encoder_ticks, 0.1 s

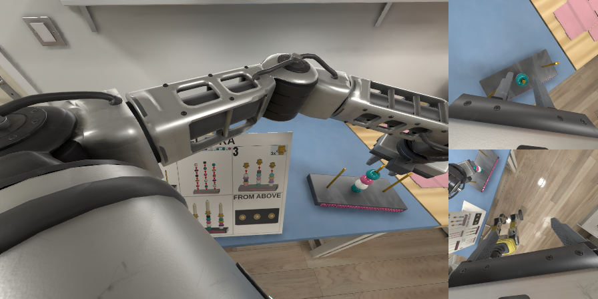R joints -9 137 38 86 -42 110 -154, 346 -313 523, 0 0 -100, 0 -100 0, 110. L joints 89 -8 -100 53 -108 70 67, 589 -75 159, 43 1 -90, 1 -100 0, 42. Torso joints 464. Base. Head 44 48. Camera 97 55 516, 48 47 -74, 70 -72 0
1946,3608,2483,3030,1574,3299,293,110,3060,1958,907,2649,817,2848,2812,42,464,0,0,2048,2549,2591

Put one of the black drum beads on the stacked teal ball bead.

1946,3609,2484,3029,1575,3299,293,110,3106,2022,927,2741,835,2886,2822,42,464,0,0,2048,2548,2590
